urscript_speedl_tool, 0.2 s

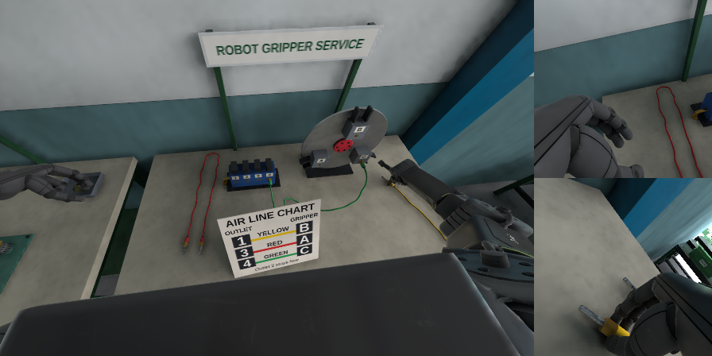R 559 689 410, 0 100 0, 87 0 49, 9, tips 12 27 104, 19 49 106, 6 50 105, -8 34 50, -18 33 45. L -421 358 192, 48 88 -1, 33 -19 -93, 27, tips 12 -20 104, 20 -59 105, 5 -59 105, -8 -33 55, -18 -33 50. Base. Camera 702, 0 84 53, 100 0 0

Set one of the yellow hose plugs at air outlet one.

speedl(in_tool([-0.001, 0.000, -0.032, 0.00, 0.00, 0.00]), a=5) # right
rq_move(255) # right
set_thumb([0.000, 0.000, 0.000]) # right
set_index([0.000, 0.000, 0.000]) # right
set_middle([0.000, 0.000, 0.000]) # right
set_ring([0.000, 0.000, 0.000]) # right
set_little([0.000, 0.000, 0.000]) # right
speedl(in_tool([0.000, 0.000, 0.000, 0.00, 0.00, 0.00]), a=5) # left
rq_move(169) # left
set_thumb([0.000, 0.000, 0.000]) # left
set_index([0.000, 0.000, 0.000]) # left
set_middle([0.000, 0.000, 0.000]) # left
set_ring([0.000, 0.000, 0.000]) # left
set_little([0.000, 0.000, 0.000]) # left
set_base([0.000, 0.000, 0.00])
